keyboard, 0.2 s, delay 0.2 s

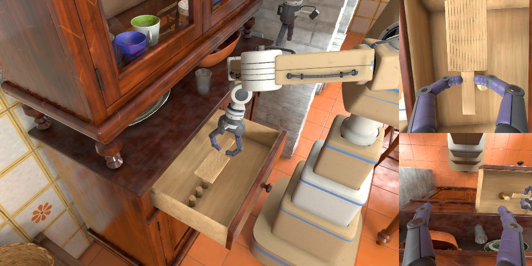R 294 483 928, 0 100 0, -51 0 -86, 126, tips 0 -74 146, 0 74 147. L 85 745 655, -17 95 -24, -85 -2 53, 18, tips 0 22 130, 0 -12 131. Camera 885, 0 70 71, 100 0 0

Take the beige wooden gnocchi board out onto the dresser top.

L> a19 r20 w37 k1 e7 j1 x15
